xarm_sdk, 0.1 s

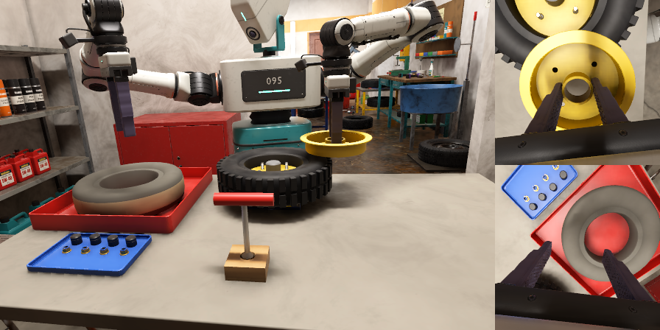R 407 -400 1077, 0 0 -100, -90 -44 0, 88. L 397 112 1001, -1 1 -100, -97 24 1, 50. Base. Camera 1179 -168 1197, -95 6 -29, 8 99 -6
right.set_servo_cartesian([406.6, -399.9, 1076.9, -180.0, -0.2, -64.1])
right.set_gripper_position(587)
left.set_servo_cartesian([396.5, 111.9, 1000.9, 179.5, 0.3, -104.1])
left.set_gripper_position(329)
base.move(0.0, 0.0, 0.0)

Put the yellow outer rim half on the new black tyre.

right.set_servo_cartesian([406.1, -400.0, 1077.4, -179.9, -0.2, -64.1])
left.set_servo_cartesian([388.9, 62.5, 1003.9, 179.9, 0.0, -104.2])
left.set_gripper_position(256)
base.move(0.1, 0.0, 0.0)
